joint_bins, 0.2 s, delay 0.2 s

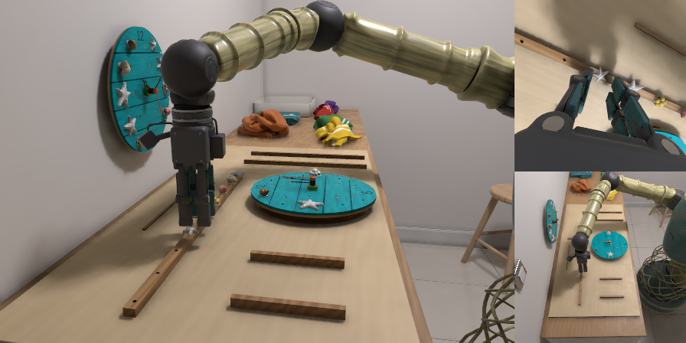R joints 109 15 68 78 -68 -79 -115, 836 63 63, 0 0 -100, -12 -99 0, 34. Torso joints 473. Base. Camera 775 708 317, -6 -96 -28, -100 6 -1

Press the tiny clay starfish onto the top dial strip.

127 128 127 127 128 130 128 78 128 128 128 128
